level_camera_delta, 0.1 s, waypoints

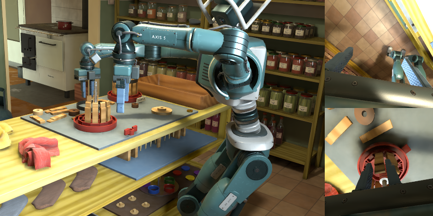R -315 506 1792, 2 100 -2, 78 0 62, 29. L -98 346 1155, 0 100 0, 2 0 100, 110. Base. Camera 1446, 2 29 96, 100 -6 0

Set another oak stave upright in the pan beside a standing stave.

R500478520 B500500500
